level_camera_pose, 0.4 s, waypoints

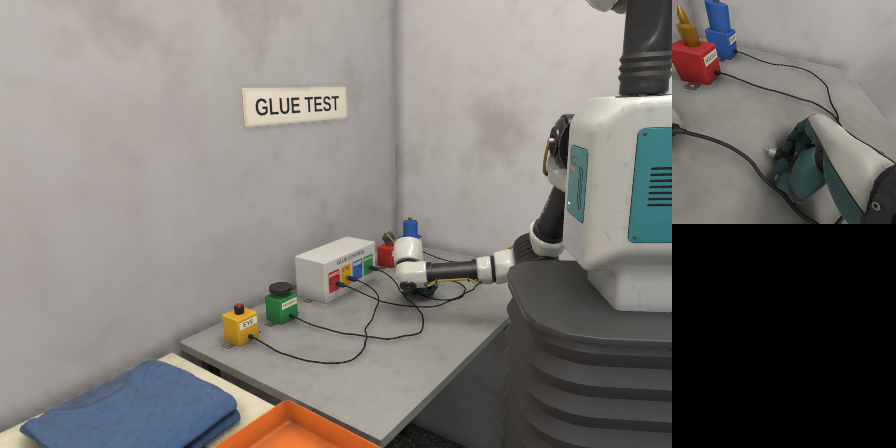R 209 572 1346, -22 92 33, 83 0 56, 2, tips 18 33 106, 18 57 108, 6 43 69, -10 40 61, -21 40 55. Base. Camera 569, -1 25 97, 100 4 0
R552643586478592533583500556002t500500500i500500500m500500500r500500500l500500500 B500500500

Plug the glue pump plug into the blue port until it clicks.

R552642586478592533583500556001t500505498i501495497m500501496r500501496l500501497
